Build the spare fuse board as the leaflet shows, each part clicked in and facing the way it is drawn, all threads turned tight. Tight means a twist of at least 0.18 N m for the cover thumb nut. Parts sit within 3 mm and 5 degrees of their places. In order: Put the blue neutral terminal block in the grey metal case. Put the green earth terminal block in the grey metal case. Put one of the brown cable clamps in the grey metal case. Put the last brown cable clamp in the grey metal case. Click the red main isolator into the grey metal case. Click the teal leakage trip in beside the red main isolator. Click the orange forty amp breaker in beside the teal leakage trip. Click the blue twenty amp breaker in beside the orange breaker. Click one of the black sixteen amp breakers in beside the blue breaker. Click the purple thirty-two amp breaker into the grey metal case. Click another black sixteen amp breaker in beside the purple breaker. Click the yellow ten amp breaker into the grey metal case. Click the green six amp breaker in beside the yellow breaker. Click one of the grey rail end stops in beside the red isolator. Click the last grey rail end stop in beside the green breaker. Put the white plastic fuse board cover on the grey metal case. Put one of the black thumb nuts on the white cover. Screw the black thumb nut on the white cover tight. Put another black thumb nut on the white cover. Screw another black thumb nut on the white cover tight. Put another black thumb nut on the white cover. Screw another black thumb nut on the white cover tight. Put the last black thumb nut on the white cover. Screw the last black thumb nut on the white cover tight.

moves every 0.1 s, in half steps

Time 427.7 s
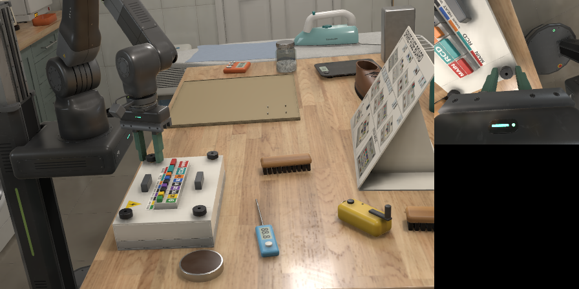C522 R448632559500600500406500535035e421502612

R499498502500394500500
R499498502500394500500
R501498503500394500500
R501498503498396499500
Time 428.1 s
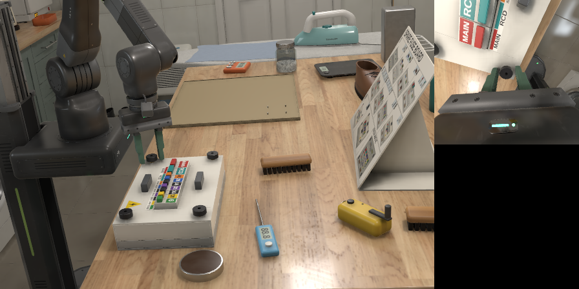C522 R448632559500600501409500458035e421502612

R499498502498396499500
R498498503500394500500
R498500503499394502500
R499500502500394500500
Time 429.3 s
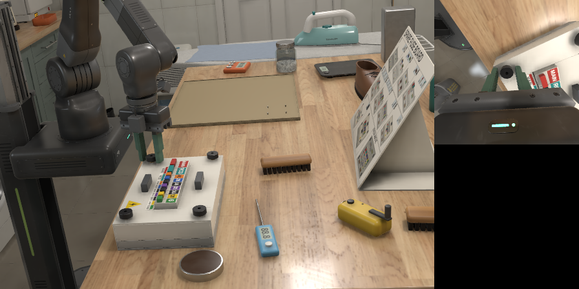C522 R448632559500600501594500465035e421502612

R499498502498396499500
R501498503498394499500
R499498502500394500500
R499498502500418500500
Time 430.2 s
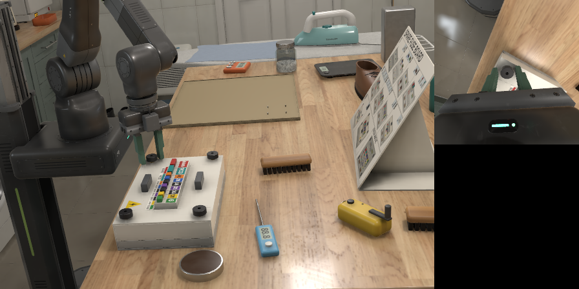C522 R448632559500600500587500549035e421502612

hold
hold
R501498503500500500494
hold
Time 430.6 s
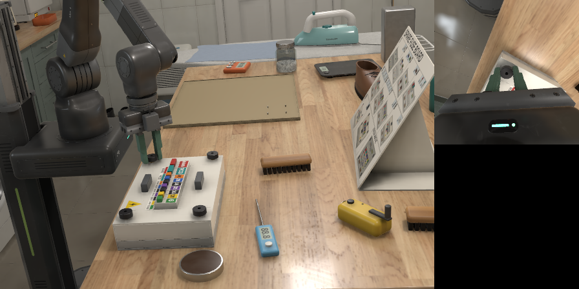C522 R448632559500600500587500549024e421502613

R499498502500500500494
hold
R499498502500524500500
R499498502500566500500
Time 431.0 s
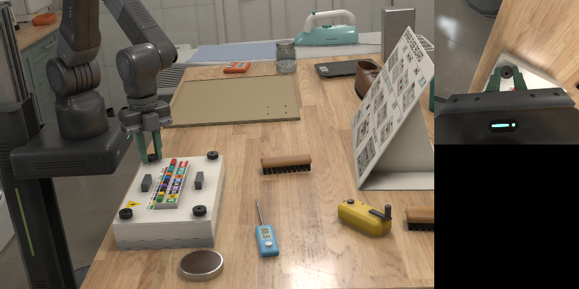C522 R448632559500600500590500543024e421502613

R499498502500594500500
R499498502500604500500
R499498502500606500500
R499498502500606500500
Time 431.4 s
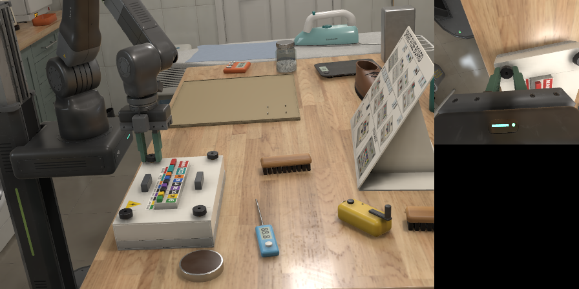C522 R448632559500600500596500471024e421502613

R499498502500606500500
R499498502500606500500
R499498502500606500500
R499498502500606500500
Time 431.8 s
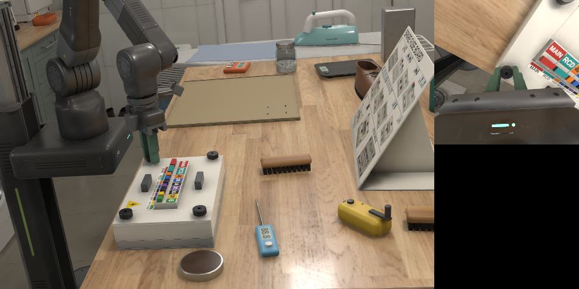C522 R448632559500600500547500412024e421502612

R499498502500604500500
R499498502500604500500
R499498502500606500500
R499498502500606500500
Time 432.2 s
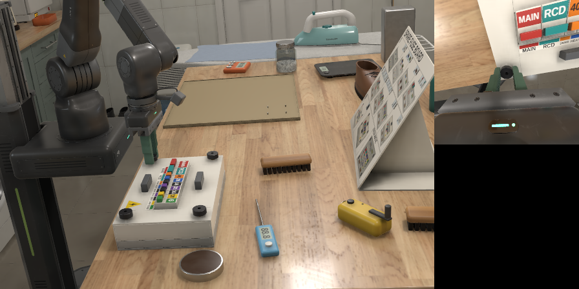C522 R448632559500600500471500404024e421502612

R499498502500606500500
R499498502500606500500
R499498502500606500500
R499498502500606500500
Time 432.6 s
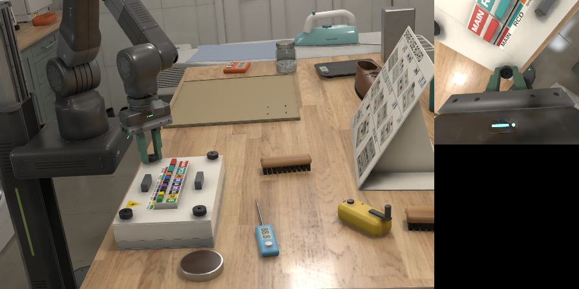C522 R448632559500600500412500453024e421502612

R497498501500604500500
R497498501500604500500
R497498501498606499500
R499498502498606499500
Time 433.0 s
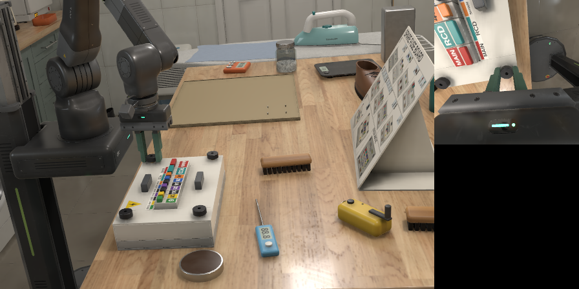C522 R448632559500600500404500529024e421502612

R499498502498606499500
R497498501500606500500
R497498501500606500500
R497498501500606500500
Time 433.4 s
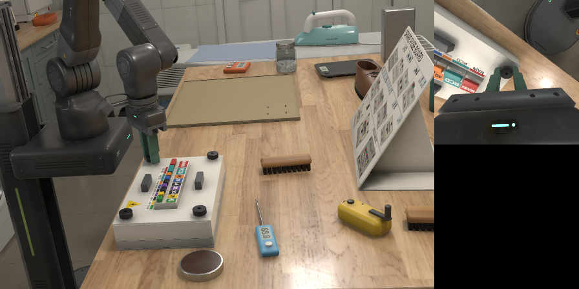C522 R448632559500600500453500588024e421502612

R497496501500606500500
R497496501500604500500
R497496501500582500500
R497496501499540502500
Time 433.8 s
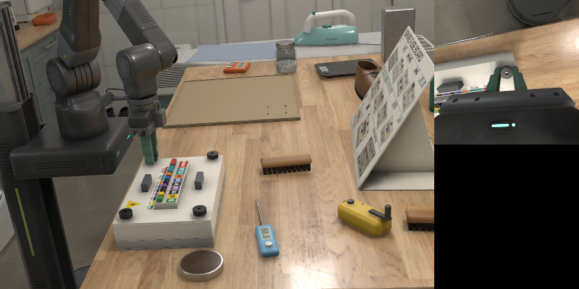C522 R448632559500600501523499597024e421502612

hold
hold
R497496501500500500511
hold
hold
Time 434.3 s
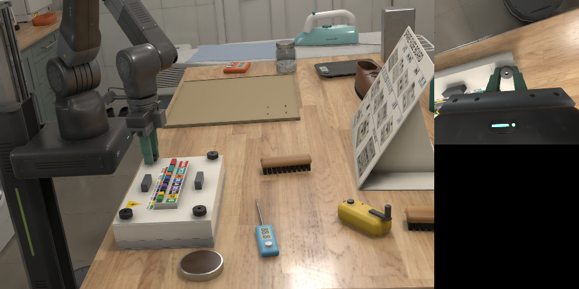C522 R448632559500600500528500596028e421502612

hold
R498500503500492500500
R501500503500456500500
R501498503500418500500
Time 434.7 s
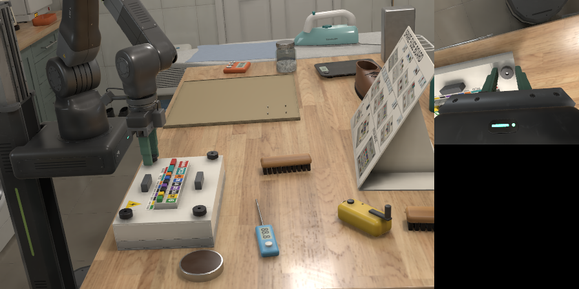C522 R448632559500600501514499599035e421502612

R499498502498398499500
R499498502498394499500
R498498503500394500500
R499500502500396500500
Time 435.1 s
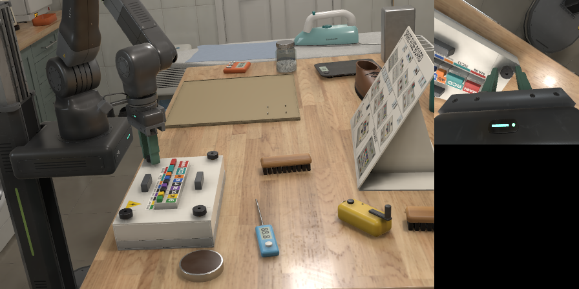C522 R448632559500600500441500581035e421502612

R499500502500396500500
R499498502500394500500
R501498503500394500500
R501498503500394500500
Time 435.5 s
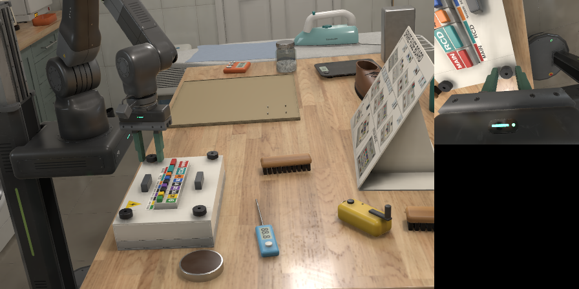C522 R448632559500600501401500516035e421502612

R499498502500394500500
R499498502498396499500
R499500502498396499500
R498500503500394500500
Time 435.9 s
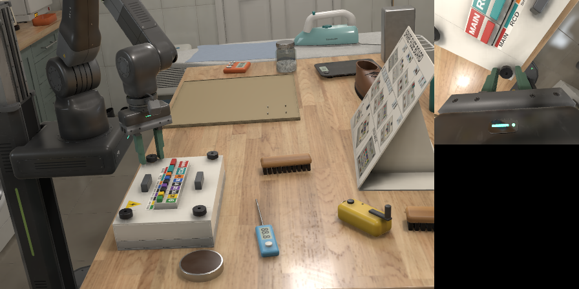C522 R448632559500600500419500442035e421502612

R498498503499394502500
R499498502500394500500
R501498503500394500500
R499500502500396500500
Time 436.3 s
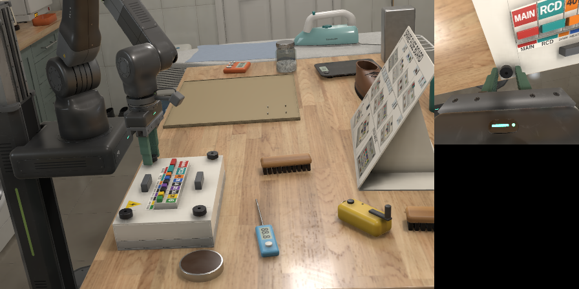C522 R448632559500600500484500401035e421502612

R499498502500396500500
R499498502500394500500
R499498502498394499500
R499500502498394499500
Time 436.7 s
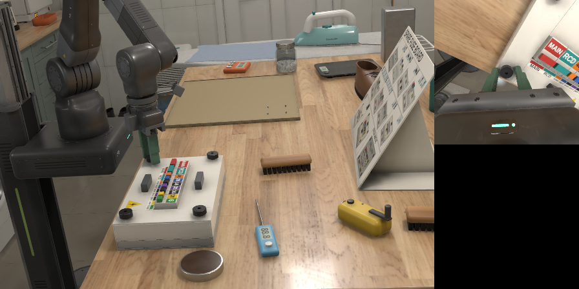C522 R448632559500600500558500419035e421502612

R499498502500394500500
R499498502500396500500
R501498503500396500500
R500500504500394500500
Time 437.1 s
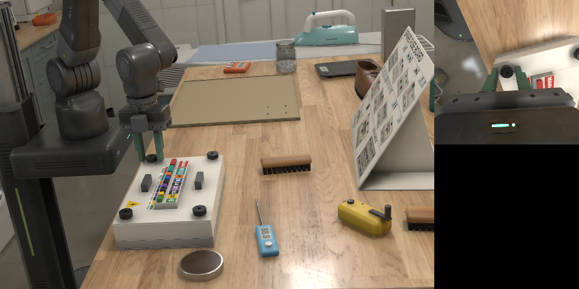C522 R448632559500600500599500484035e421502612

R499500502500394500500
R499498502498402499500
R499498502498438499500
hold
